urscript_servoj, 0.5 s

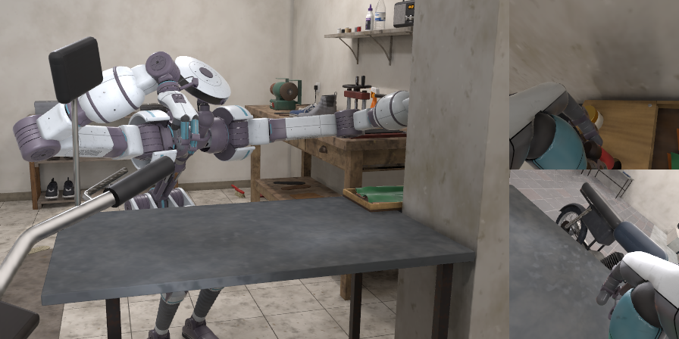R joints 152 72 -75 118 -99 97 -126, 673 -365 1035, 0 -1 -100, 98 -18 0, 36, tips 23 19 141, 23 97 142, 9 54 93. L joints 138 59 -79 71 69 -75 31, 940 564 919, 0 0 -100, -95 -32 0, 13, tips 22 -38 153, 30 -76 155, 6 -66 154. Torso joints 175. Base. Camera 1997 -1156 1297, -77 60 -20, 62 79 0
servoj([2.6563, 1.2527, -1.3149, 2.0676, -1.7337, 1.6865, -2.2016]) # right
rq_move(179) # right
set_thumb([0.023, 0.019, 0.141]) # right
set_index([0.023, 0.097, 0.142]) # right
set_middle([0.009, 0.054, 0.093]) # right
servoj([2.4087, 1.0262, -1.3764, 1.2416, 1.2030, -1.3027, 0.5350]) # left
rq_move(228) # left
set_thumb([0.022, -0.038, 0.153]) # left
set_index([0.030, -0.076, 0.155]) # left
set_middle([0.006, -0.066, 0.154]) # left
set_torso([0.175])
set_base([0.000, 0.000, 0.0000])

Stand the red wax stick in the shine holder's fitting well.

rq_move(178) # right
set_index([0.023, 0.097, 0.143]) # right
set_middle([0.009, 0.055, 0.093]) # right
servoj([2.3848, 1.0336, -1.3748, 1.2578, 1.1949, -1.2851, 0.5495]) # left
rq_move(255) # left
set_thumb([0.023, -0.050, 0.150]) # left
set_index([0.029, -0.066, 0.152]) # left
set_middle([0.006, -0.064, 0.152]) # left
